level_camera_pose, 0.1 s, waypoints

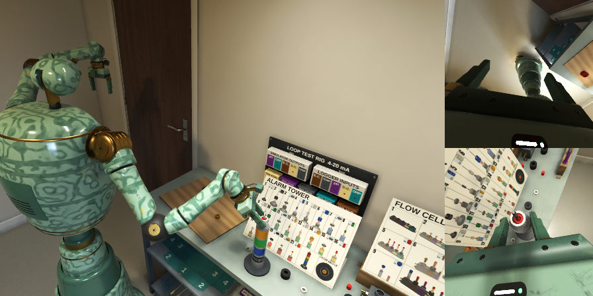R 181 693 761, 66 75 -9, -14 0 -99, 43. L -649 436 1466, 0 100 0, 92 0 -40, 110. Base. Camera 943, 2 46 89, 100 -4 0
R545673440566575491486500401043 L338609617500600500592500460110 B500500500

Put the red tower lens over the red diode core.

R533670444566575491487499401064 L338609616500600500592500460110
